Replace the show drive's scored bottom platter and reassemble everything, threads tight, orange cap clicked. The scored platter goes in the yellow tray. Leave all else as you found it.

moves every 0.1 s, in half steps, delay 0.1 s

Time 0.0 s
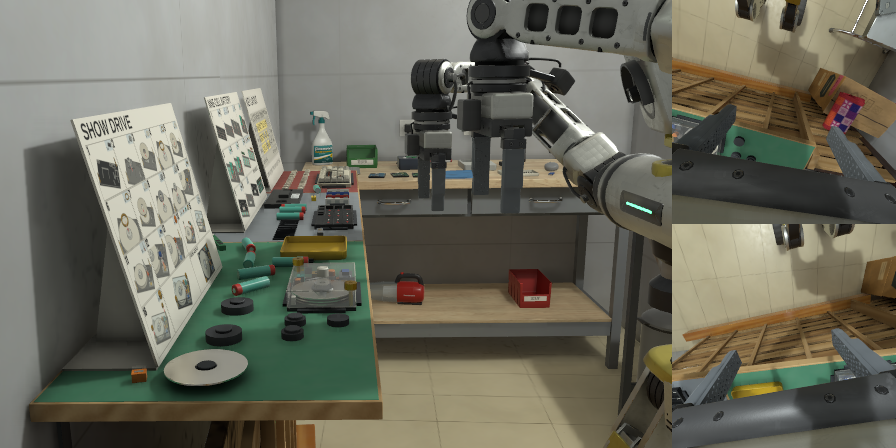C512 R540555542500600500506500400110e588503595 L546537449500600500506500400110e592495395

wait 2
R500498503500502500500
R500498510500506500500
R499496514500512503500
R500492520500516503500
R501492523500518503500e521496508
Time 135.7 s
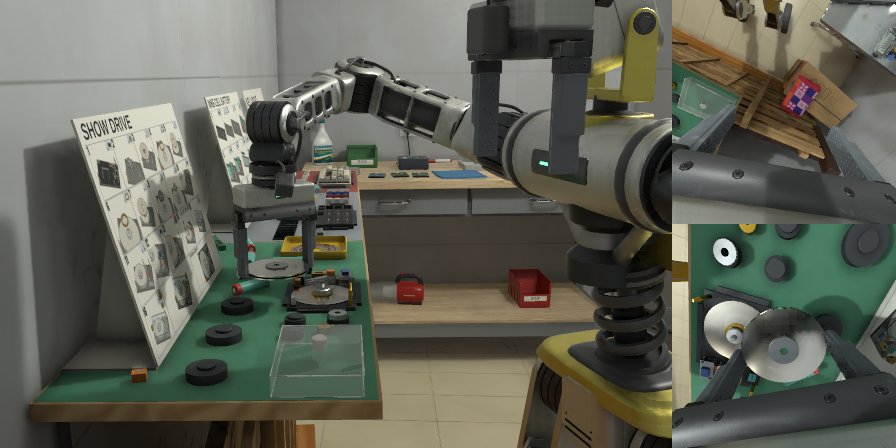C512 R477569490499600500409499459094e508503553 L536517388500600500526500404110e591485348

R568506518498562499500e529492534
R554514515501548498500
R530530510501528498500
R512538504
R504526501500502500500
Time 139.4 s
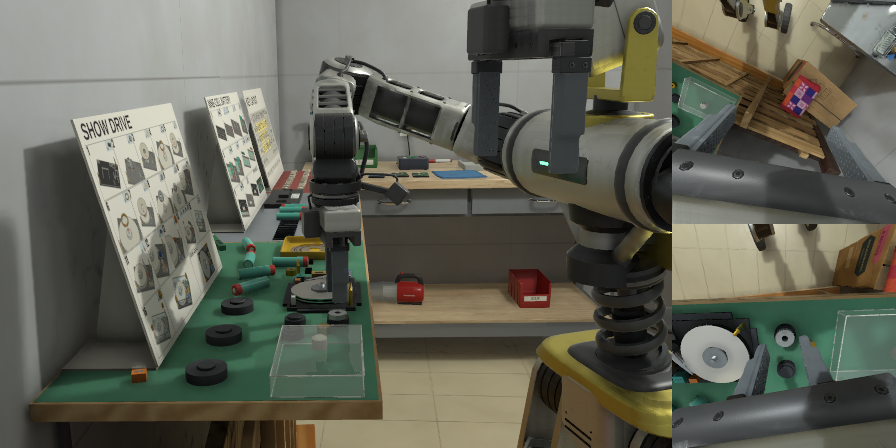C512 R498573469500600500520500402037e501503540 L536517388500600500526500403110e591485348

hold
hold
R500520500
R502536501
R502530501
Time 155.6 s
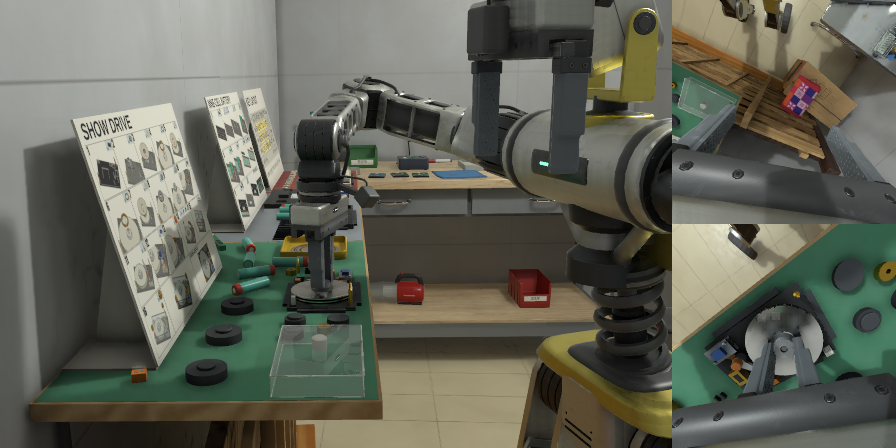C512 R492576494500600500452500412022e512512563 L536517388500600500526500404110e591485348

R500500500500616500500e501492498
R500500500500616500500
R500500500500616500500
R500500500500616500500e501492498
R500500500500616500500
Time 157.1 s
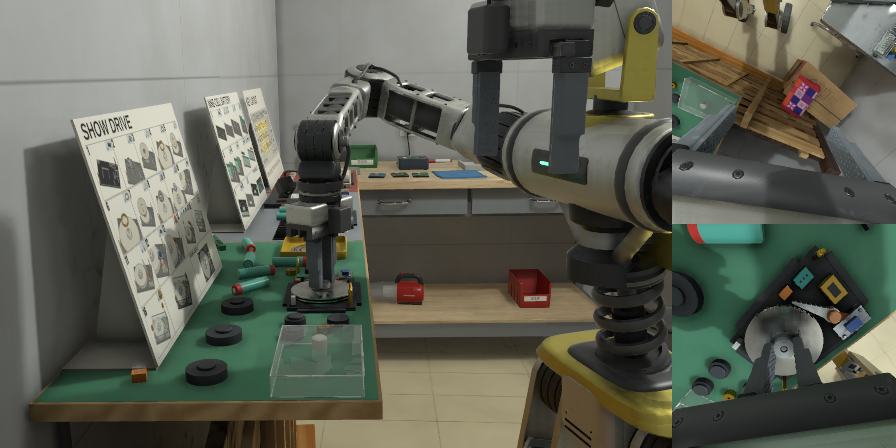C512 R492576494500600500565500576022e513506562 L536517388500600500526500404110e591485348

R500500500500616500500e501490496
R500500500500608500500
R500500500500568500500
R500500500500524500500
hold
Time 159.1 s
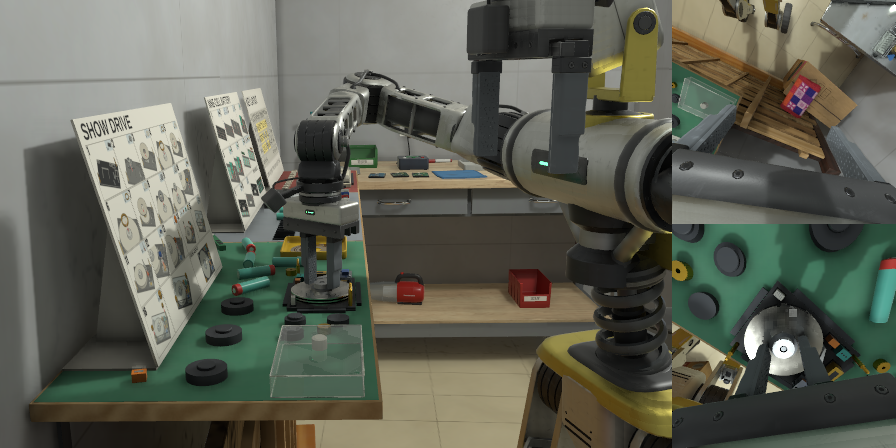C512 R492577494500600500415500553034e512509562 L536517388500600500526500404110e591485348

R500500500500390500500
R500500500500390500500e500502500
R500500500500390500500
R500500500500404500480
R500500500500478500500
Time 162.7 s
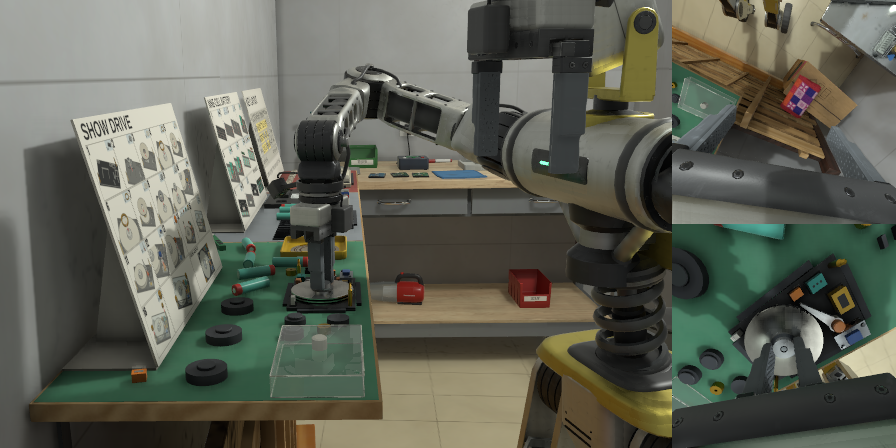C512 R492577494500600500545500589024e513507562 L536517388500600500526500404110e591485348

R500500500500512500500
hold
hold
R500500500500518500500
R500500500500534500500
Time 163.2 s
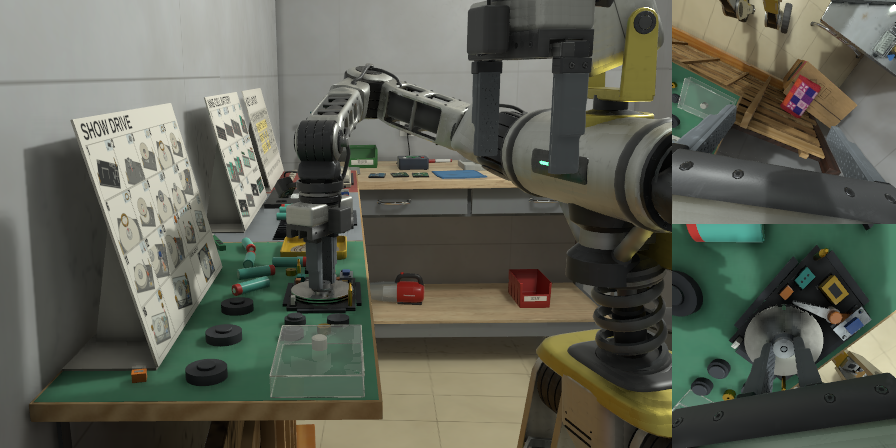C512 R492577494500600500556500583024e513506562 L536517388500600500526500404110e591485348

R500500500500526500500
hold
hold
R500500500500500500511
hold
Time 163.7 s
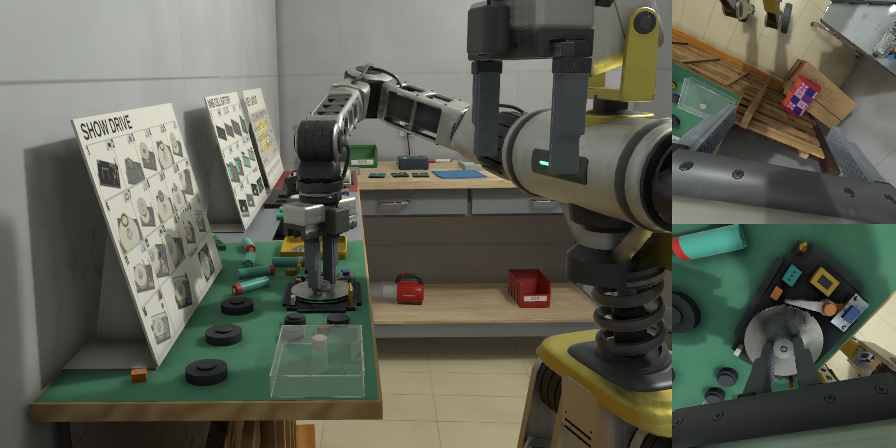C512 R492577494500600500569500572023e513506562 L536517388500600500526500404110e591485348

hold
hold
R500496500500492500500
R500480500500456500500e504490501
R498464499500418500500e506488502
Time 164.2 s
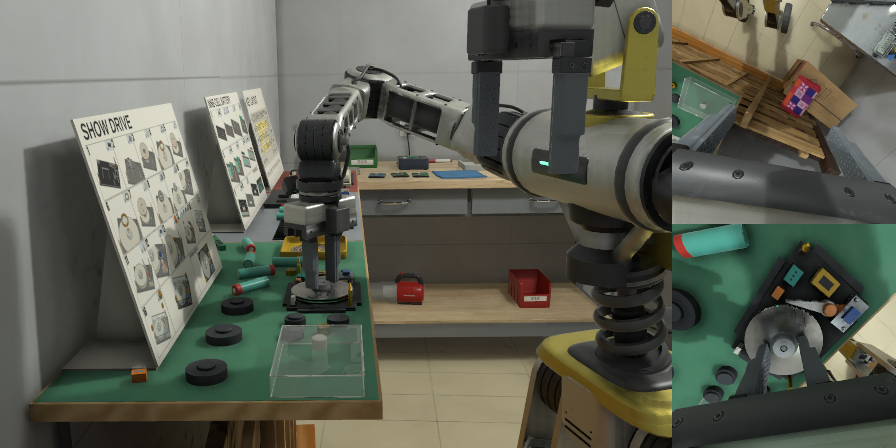C512 R492576494500600500564500577034e513506562 L536517388500600500526500404110e591485348

R500464490500402500500e499492494
R500470480500400500497e492492487
R500482460500402500500e478492469
R499494444500404500500e469492455
R499502434500400500500e465496444
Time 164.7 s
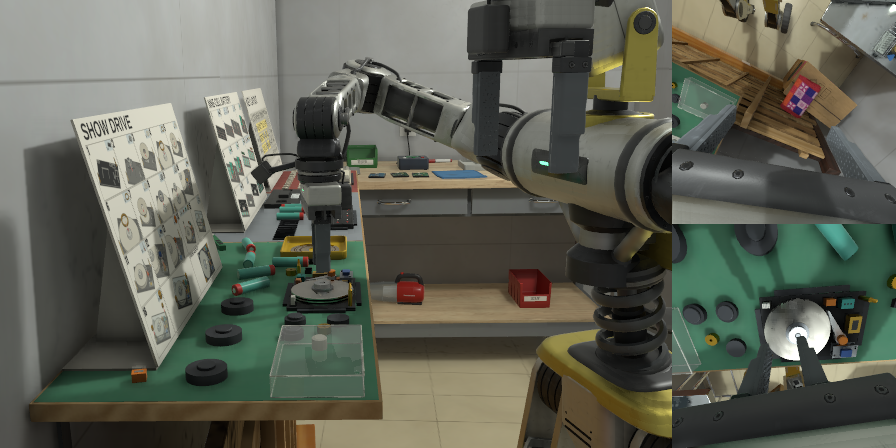C512 R492568489500600500487500599031e511504558 L536517388500600500526500404110e591485348

R498502432500398500500e465498439
R500500430500396500500e466502438
R500498430497396500500e471504439
R498500432497396500500e475506439
R498500432499396502500
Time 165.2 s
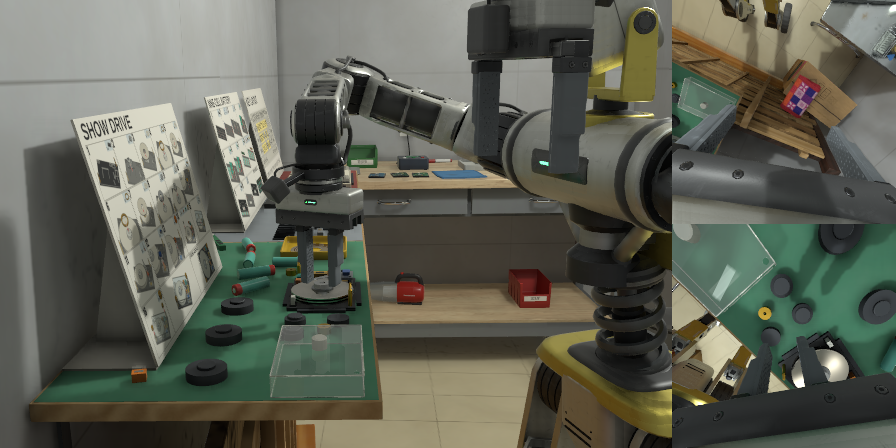C512 R492568468500600500406500535031e502503541 L536517388500600500526500404110e591485348

R498500432500396500500
R500500430500396500500
R501500431500396500500
R500500430497396500500e490510436
R498500432497396500500
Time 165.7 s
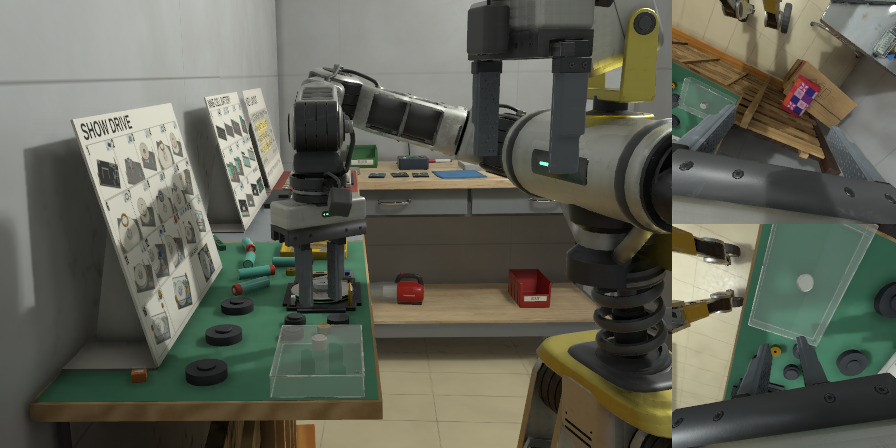C512 R492568449500600500420500440031e497507523 L536517388500600500526500404110e591485348

R500500433500396500500
R500504440500402500500
R500506450499414502500
R499504472499448502500
R499500492500482500500
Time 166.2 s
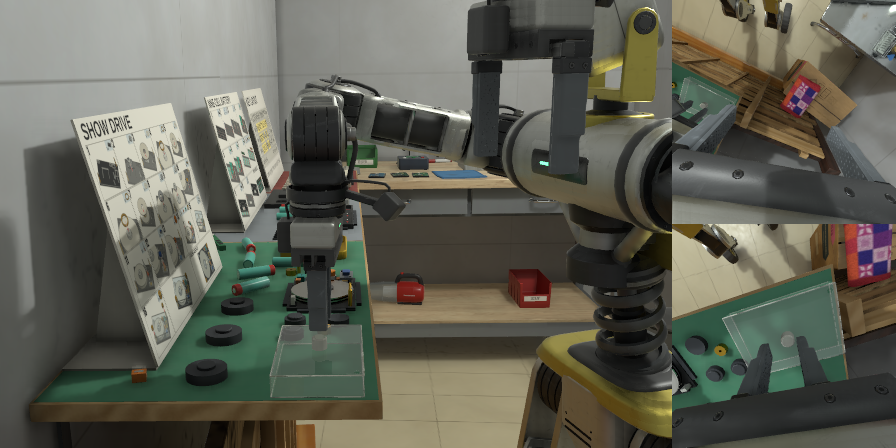C512 R492569433500600500495500400031e496511506 L536517388500600500526500404110e591485348

R500500500
hold
R500504500
R499520502
R499534502
R497530500
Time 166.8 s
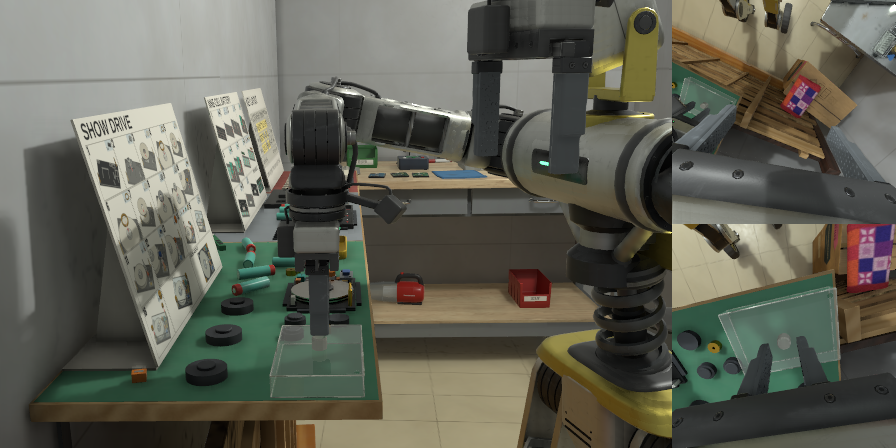C512 R492571433500600500498500400031e496513505 L536517388500600500526500404110e591485348

R499518502
R500508500
hold
hold
R500500500500500500477
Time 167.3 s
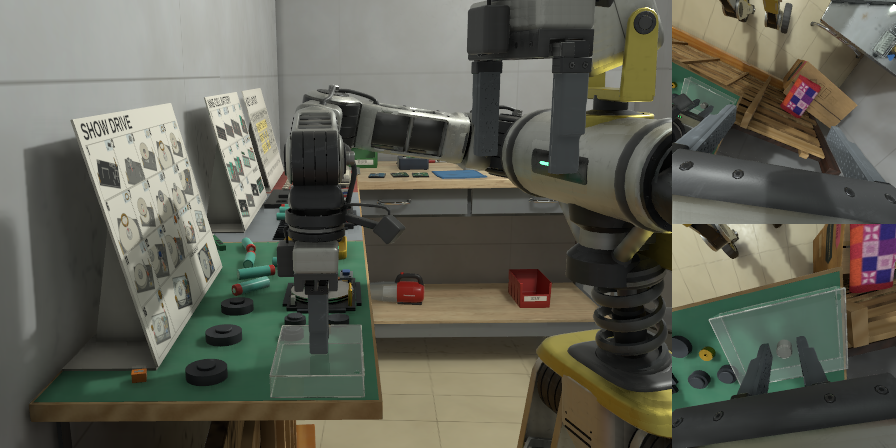C512 R492575433500600500498500400031e496515505 L536517388500600500526500404110e591485348

hold
hold
hold
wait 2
R500474500
R500450503
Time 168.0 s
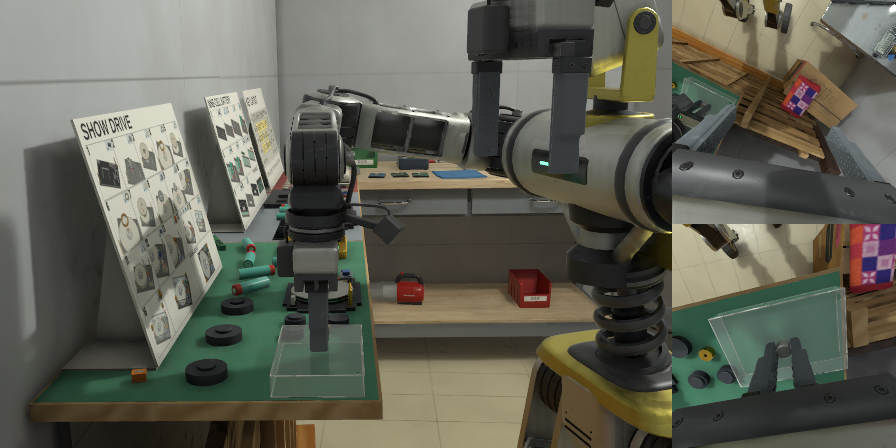C512 R492575433500600500498500400016e496515505 L536517388500600500526500404110e591485348

R501440516
R501446533
R500466560e502476558
R501488583
R503498600
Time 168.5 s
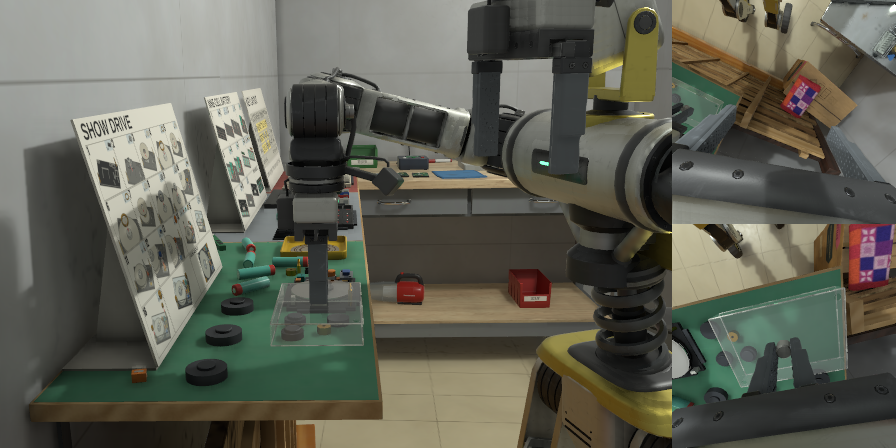C512 R492563440500600500498500400016e496508513 L536517388500600500526500404110e591485348

R501500606
R502500608
R502500608501502498500
R502500608e538508600
R503500607e546508596
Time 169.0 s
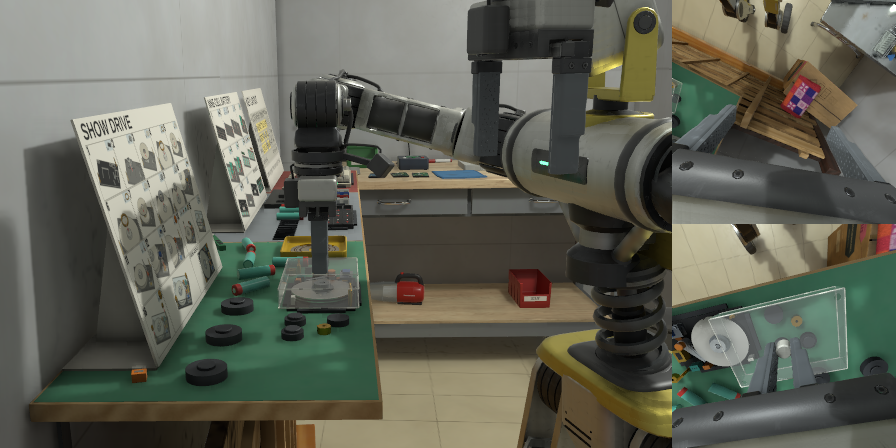C512 R492562469500600499498499400016e500510541 L536517388500600500526500404110e591485348

R502500601
R503502594
R502504574
R501508553
R500520530502502501500
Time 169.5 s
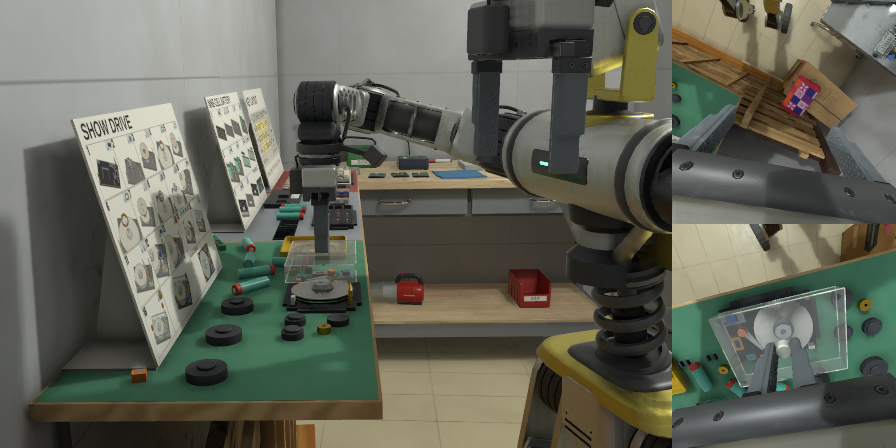C512 R492563495500600499497499400016e513514565 L536517388500600500526500403110e591485348

R500530513
R499522504
hold
hold
hold
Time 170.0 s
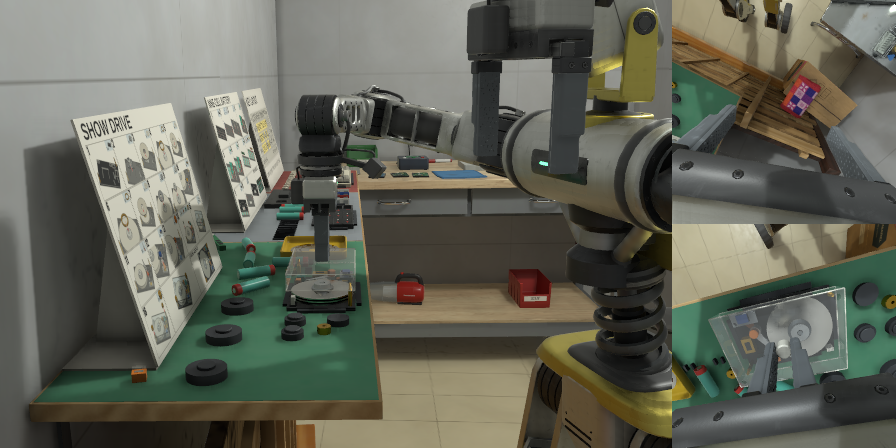C512 R492568500500600500496500400016e515517568 L536517388500600500526500404110e591485348

R500502500
R500506500
R500508500
R500508500
R500510500
R500510500
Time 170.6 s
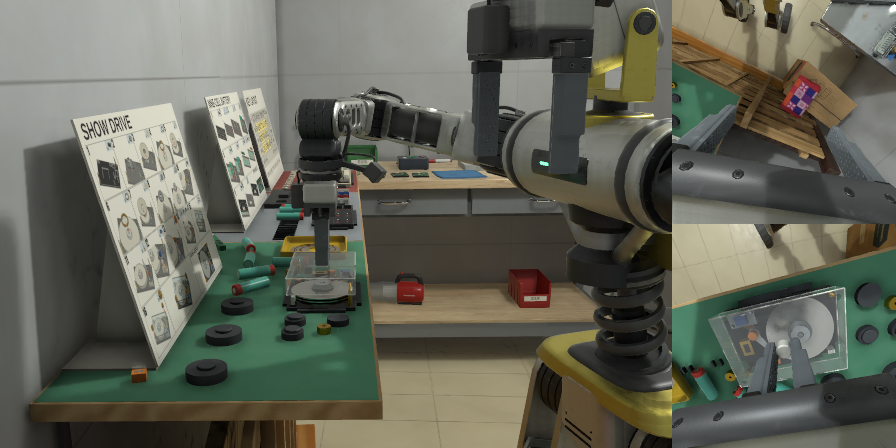C512 R492570500500600500496500400016e515518568 L536517388500600500526500404110e591485348

R500510500
R500510500
R500508500
R500508500
R500510500
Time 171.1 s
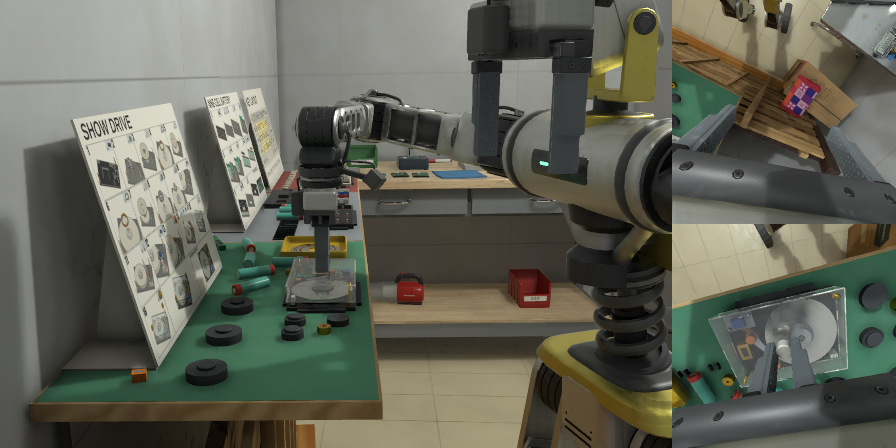C512 R492572500500600500496500400016e515519568 L536517388500600500526500404110e591485348

R500510500
R500506500
hold
hold
R500502500500500500513
hold
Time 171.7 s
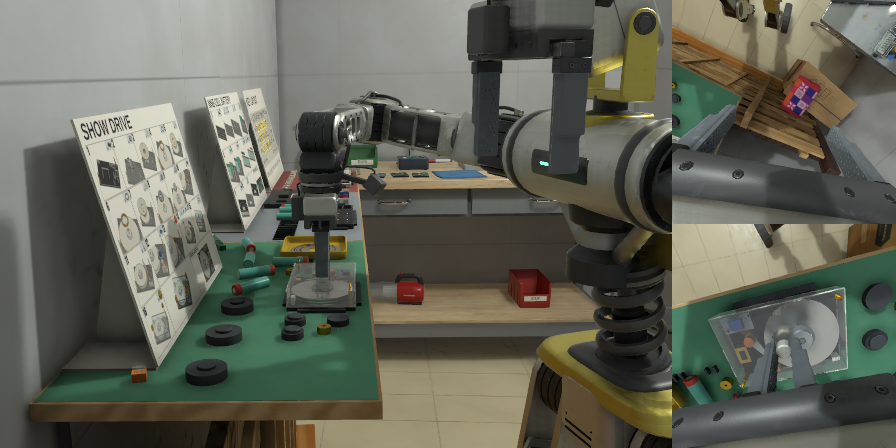C512 R492574500500600500496500400016e515519568 L536517388500600500526500404110e591485348

hold
hold
R500496500500498500500
R500482497500492500500
R500468493500486500500e496482492
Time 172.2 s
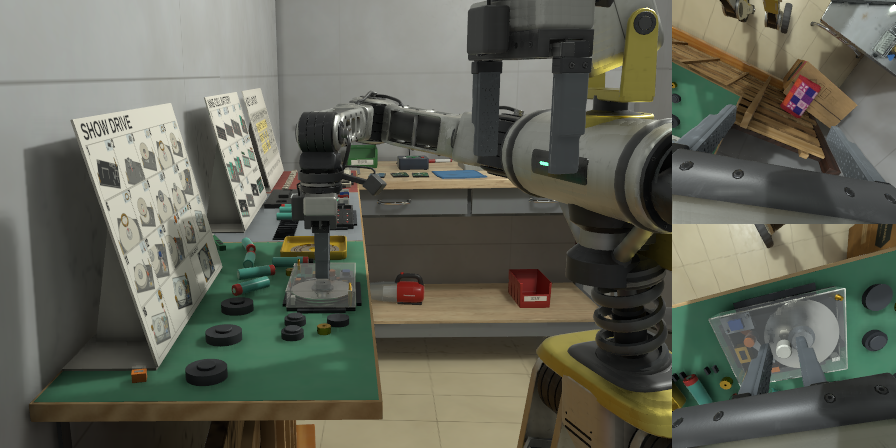C512 R492573500500600500498500400029e515519568 L536517388500600500526500404110e591485348

R501472478500482500500e485480479
R500484460500482500500e474484468
R498494439500478500500
R500498420500474500500
R501500404500472500500
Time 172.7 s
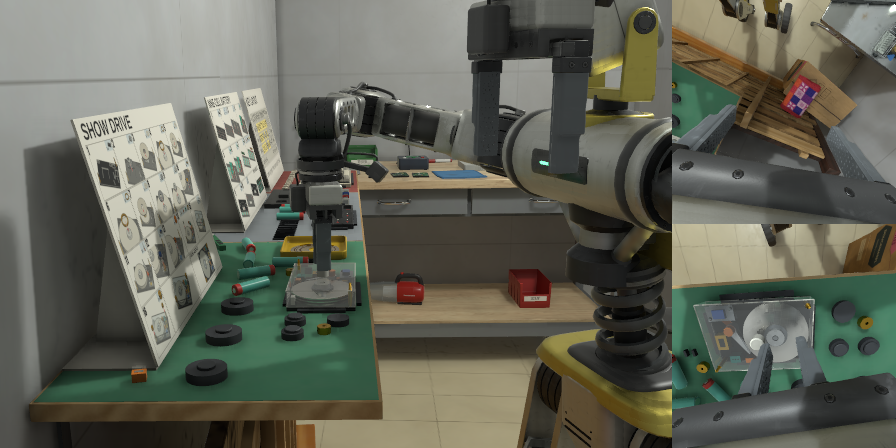C512 R492568489500600500517500401029e510515561 L536517388500600500526500404110e591485348

R501500398498470499500
R501502408498472499500e463490415
R500502423500476500500
R500506443499480502500
R501516461499482502500
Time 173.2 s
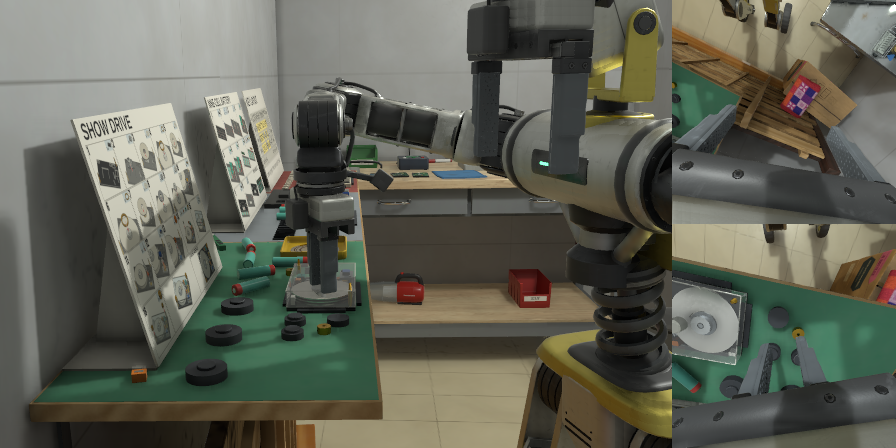C512 R493569464500600501541500409029e498513538 L536517388500600500526500404110e591485348

R500528480499482502500
R499536494500482500500
R500524500
hold
R500500500
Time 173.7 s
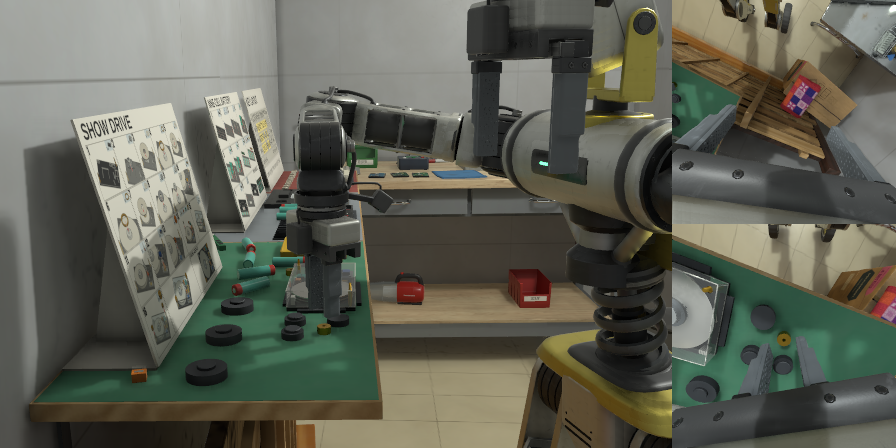C512 R493575461500600500553500415029e496516532 L536517388500600500526500403110e591485348

hold
R500504500
R500520500
R500536500
R500534500
R500522500
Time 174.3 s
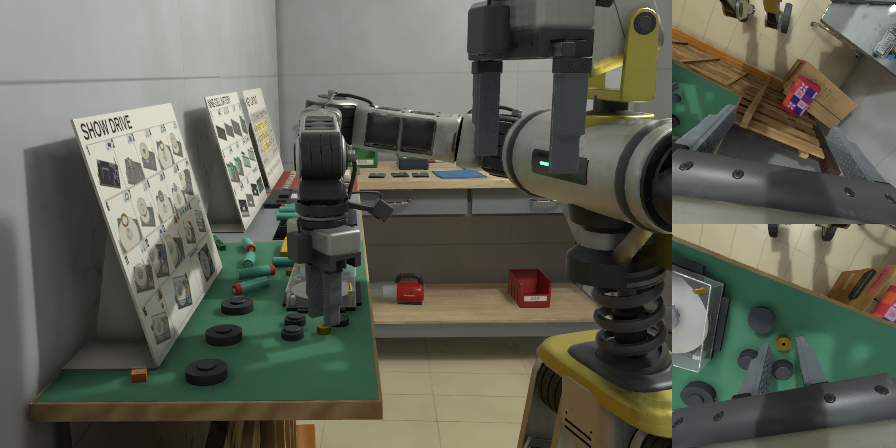C512 R493579460500600500553500415029e496518532 L536517388500600500526500404110e591485348

hold
R500502500
R500500500498498499479
hold
R500500500500500500500
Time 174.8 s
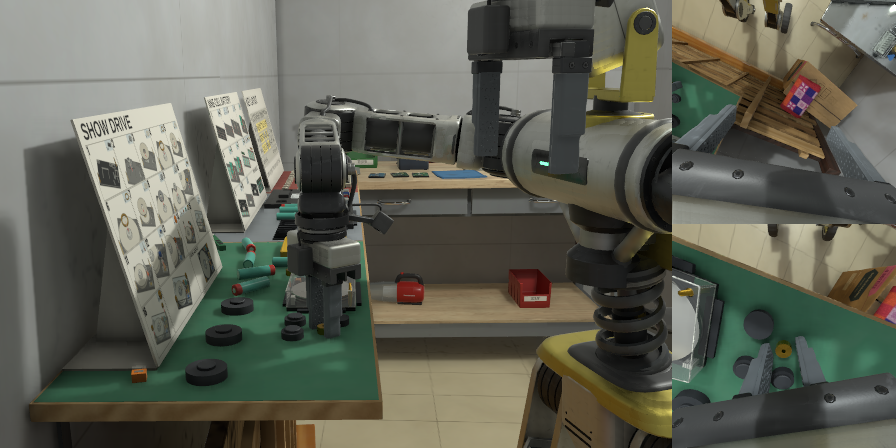C512 R493582460500600500553500415029e496520532 L536517388500600500526500404110e591485348

hold
hold
hold
R500472500500496500500
R499444502500490500500
R503434510500478500500
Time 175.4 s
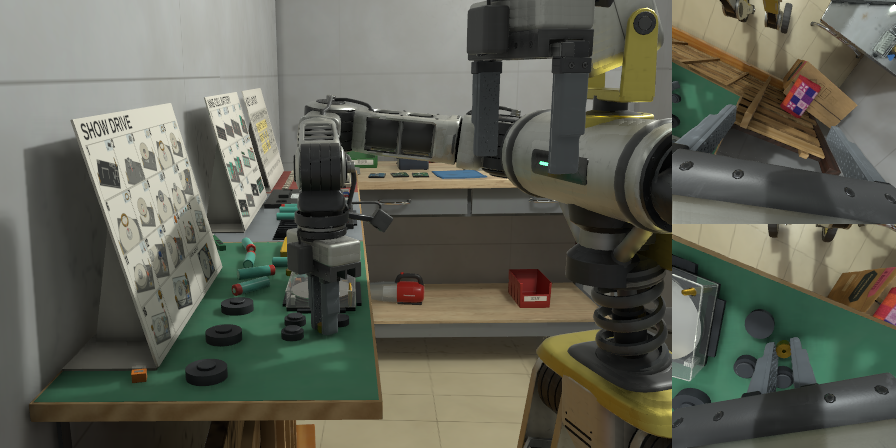C512 R493580460500600500554500416017e496519533 L536517388500600500526500404110e591485348

R509442519500464500500e510470520
R519464541500460500500
R528486563500462500500
R533496577501460498500
R533500577501460498500
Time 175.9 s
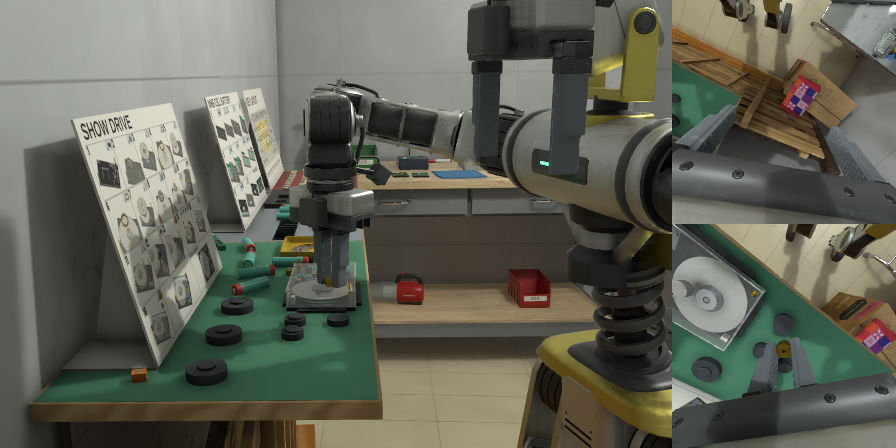C512 R497568469500600499577500436017e500514542 L536517388500600500526500404110e591485348

R526508556500468500500
R517514535500476500500
R508512516501486498500
hold
hold
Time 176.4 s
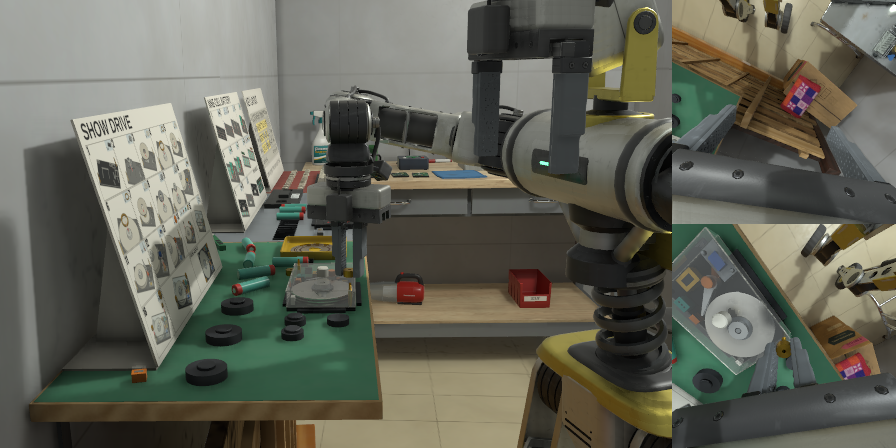C512 R502569483500600499591500459017e505517555 L536517388500600500526500404110e591485348

hold
R500500500500498500500
R500502500500484500500
R500504500500474500500
R500506500500480500500
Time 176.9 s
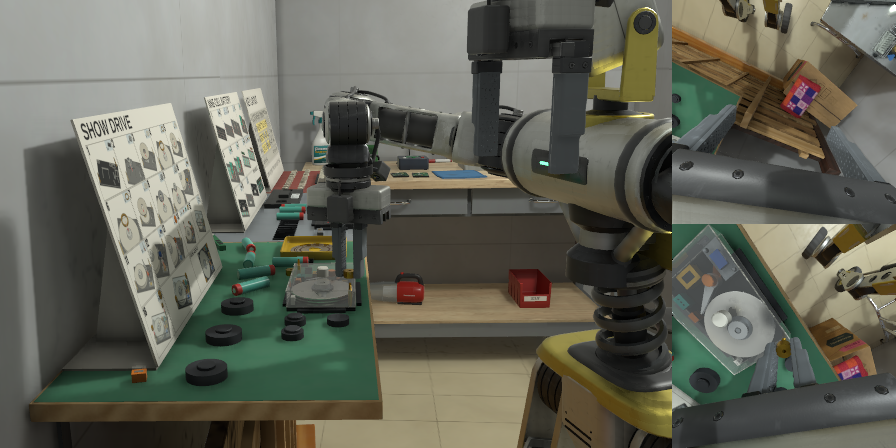C512 R502570483500600500594500465017e505517555 L536517388500600500526500404110e591485348

R500510500
R500512500
R500512500
R500510500
R500510500
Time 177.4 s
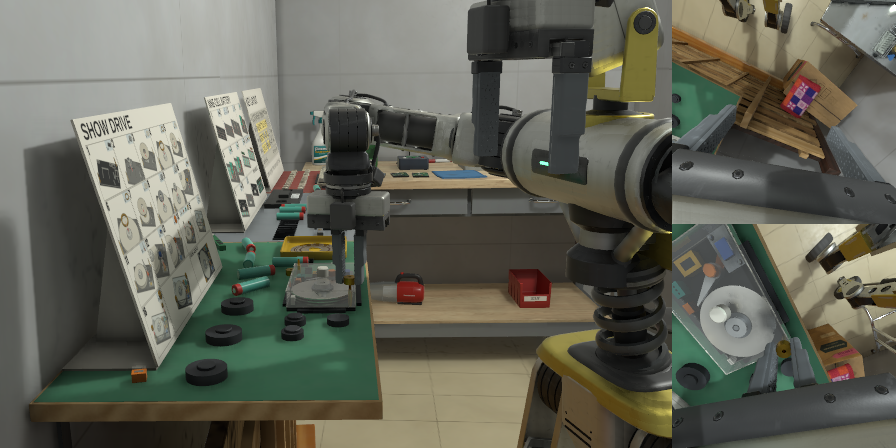C512 R502572483500600500596500473017e505519555 L536517388500600500526500404110e591485348

Re502492501
hold
hold
hold
R500502500500550500500
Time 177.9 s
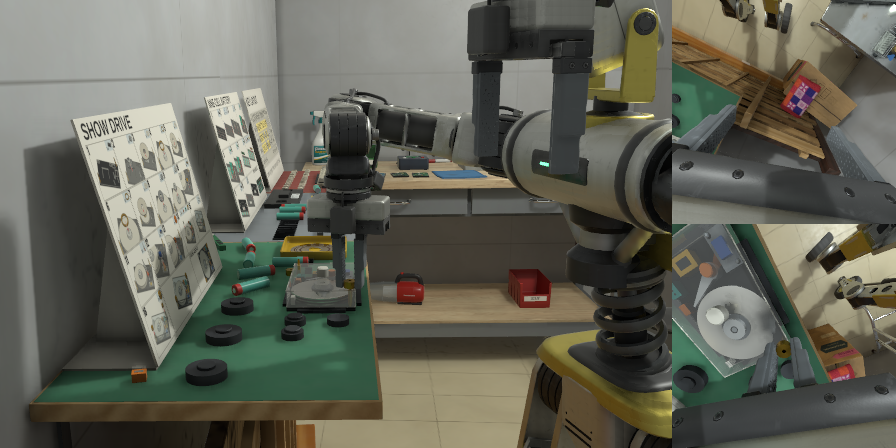C512 R502574483500600500596500473017e505518555 L536517388500600500526500404110e591485348

R500502500502600501500
R500502500500614500500
R500502500500616500500
R500502500500618500500e501490498
R500502500500616500500
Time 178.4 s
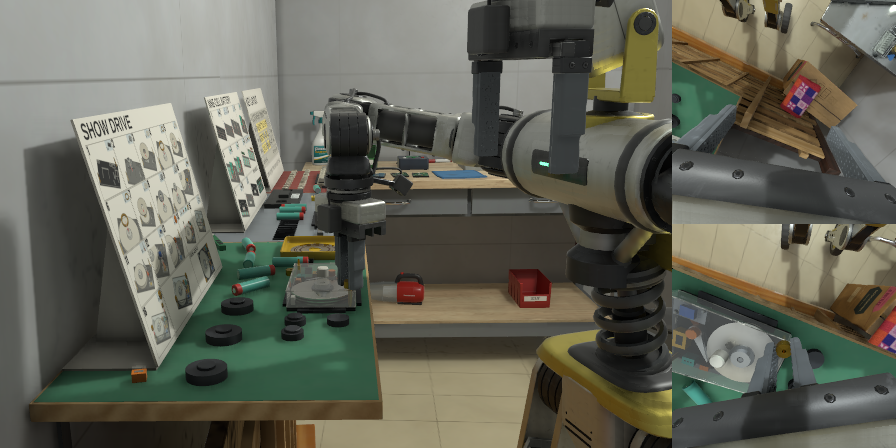C512 R502574483500600500547500411017e505518555 L536517388500600500526500404110e591485348

R499502502500616500500
R499502502500616500500
R499502502500618500500e503488500
R499502502500618500500
R499502502501616498500
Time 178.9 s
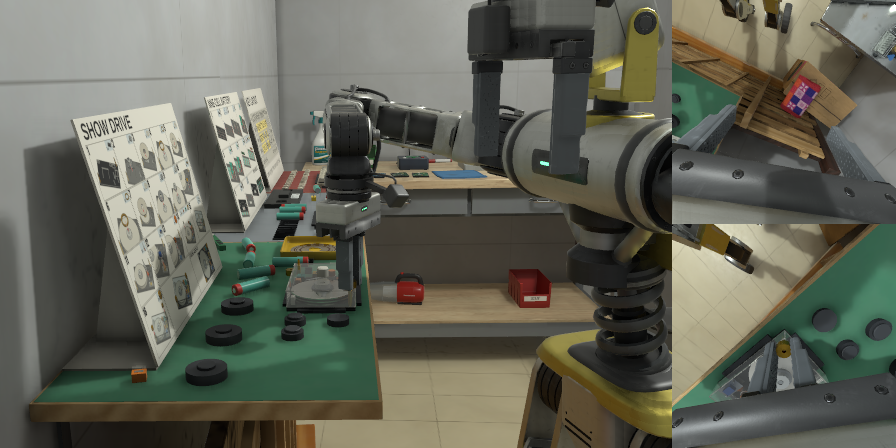C512 R502574483500600500441500419017e506515555 L536517388500600500526500404110e591485348

R499502502501616498500
R499502502502616501500e500492497
R499502502502616501500
R499502502500616500500e503488500
R499502502500618500500
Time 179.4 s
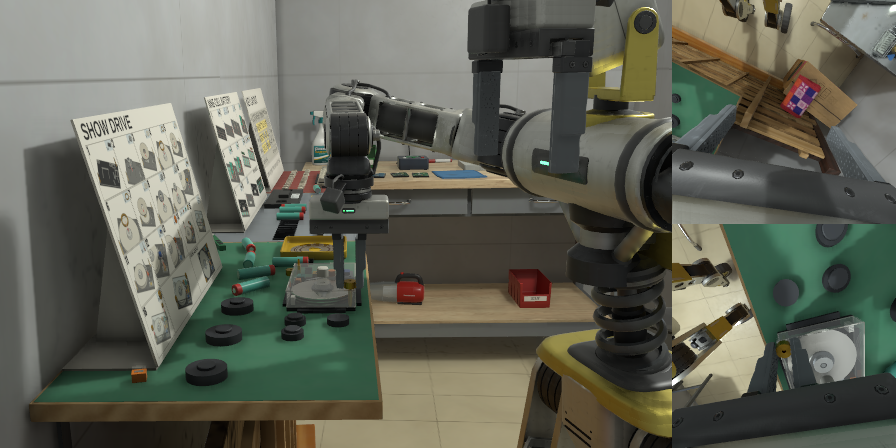C512 R502574483500600500401500517017e506514555 L536517388500600500526500404110e591485348

R499502502500618500500
R500502500500616500500
R500502500501616498500e501488496
R500502500501616498500
R500502500500616500500
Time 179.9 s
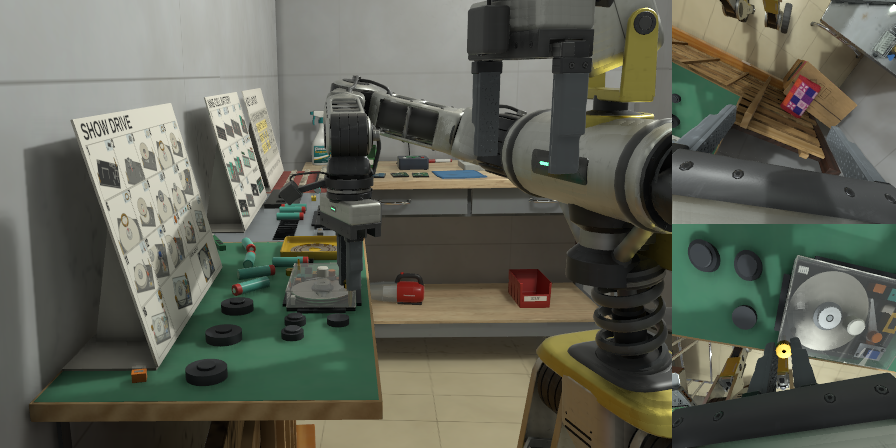C512 R502574483500600500472500596017e506511555 L536517388500600500526500404110e591485348

R500502500500616500500
R500502500501616498500e501488498
R500502500500618500500
R500502500500618500500
R500502500501608498500
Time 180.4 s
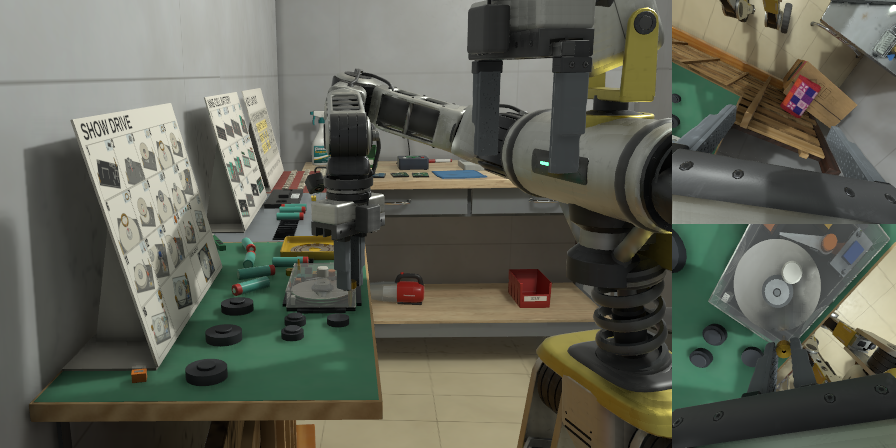C512 R502574483500600500574501567017e507509555 L536517388500600500526500403110e591485348

R500502500501566498500
R500500500500522500500
hold
R500500500500500500500
hold
R500502500500492500510
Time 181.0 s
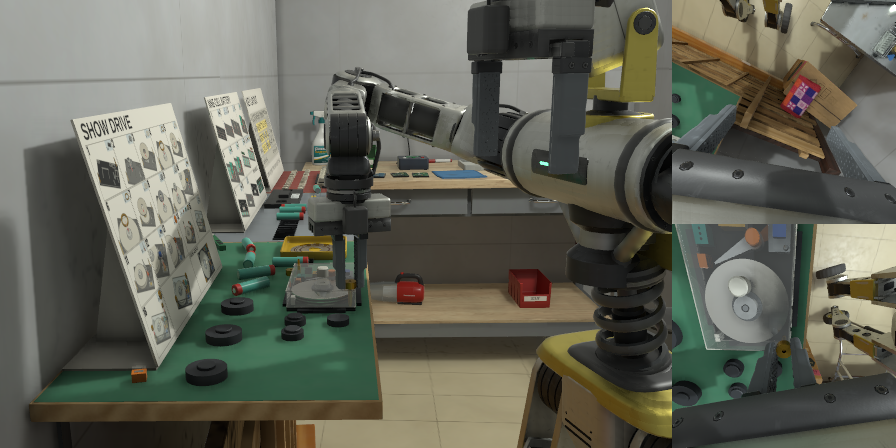C512 R502574483500600500598500522017e507508554 L536517388500600500526500404110e591485348

R500500500500450500500e500498497
R498500499500406500500
R498500499500386500500
R500500500500384500500
R500500500500384500500e499504502
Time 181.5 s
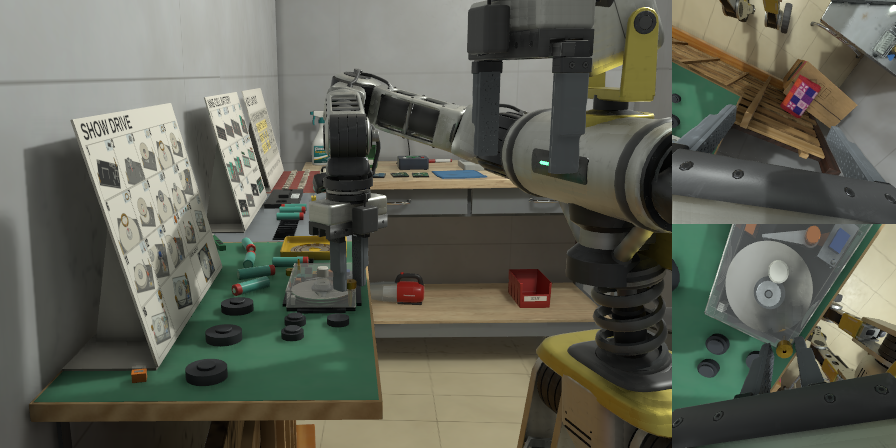C512 R502574483500600500569500573027e506509554 L536517388500600500526500404110e591485348

R500500500500384500500
R500498500500382500500
R500500500500382500500
R500500500500384500500e499508502
R500500500498384499500
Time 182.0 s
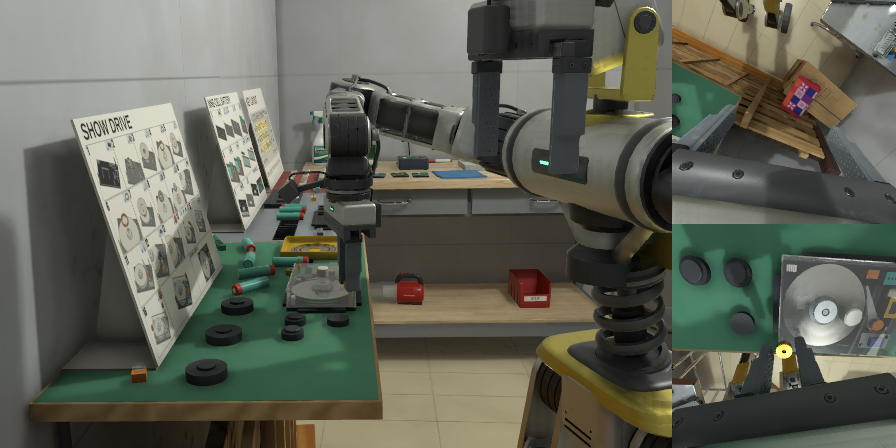C512 R502574483500600500465500593027e506512554 L536517388500600500526500404110e591485348

R500500500498384499500e500506503
R500500500500384500500
R500500500500382500500
R500500500500382500500e500502503
R500500500500384500500
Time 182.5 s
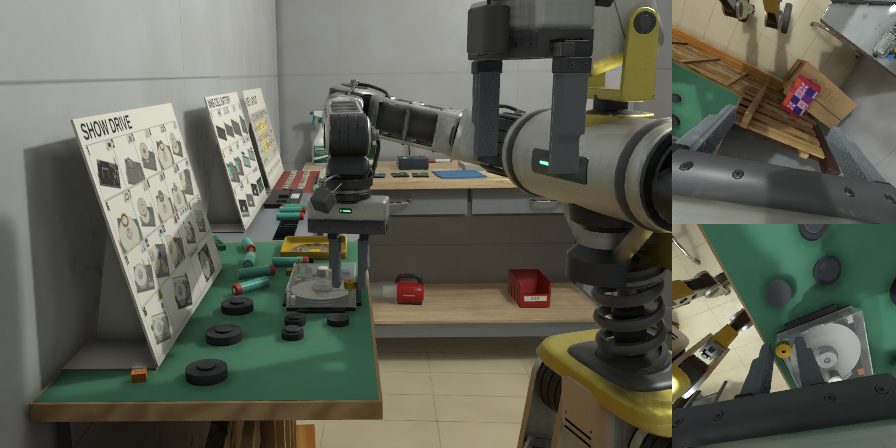C512 R502574483500600500400500509027e505514555 L536517388500600500526500404110e591485348

R500498500500384500500
R500500500498382499500
R500500500498382499500e500506503
R500500500500384500500
R500500500500384500500
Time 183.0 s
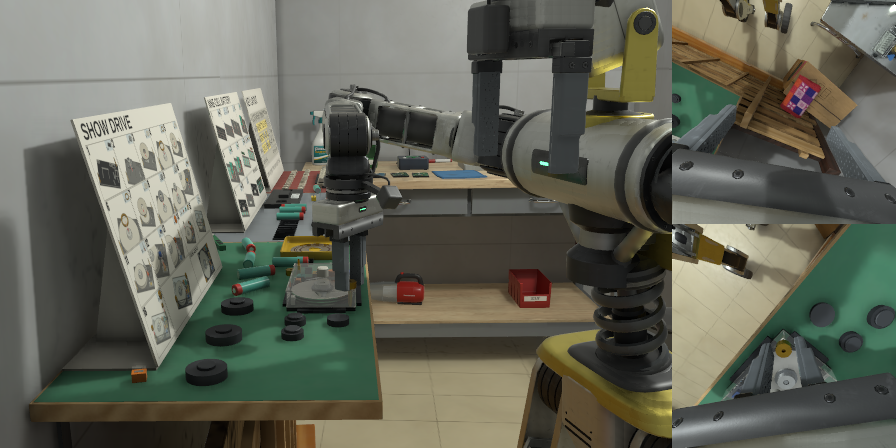C512 R502574483500600500448500414027e505516555 L536517388500600500526500403110e591485348

R500500500500384500500e500504500
R499500502500384500500
R500500500500382500500
R500500500500382500500
R500500500500384500500e498504499
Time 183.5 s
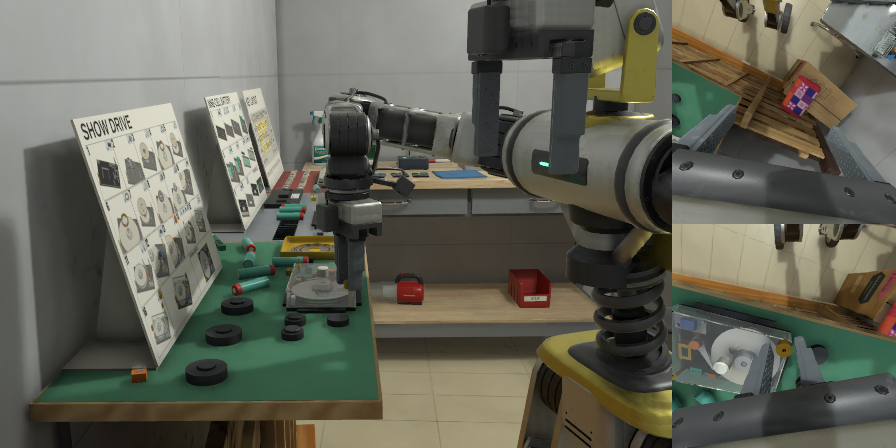C512 R502574483500600500554500416027e505518555 L536517388500600500526500404110e591485348

R500500500500400500482
R500500500500482500500
R500500500500570500500e501492498
R500500500500610500500
R500500500500616500500
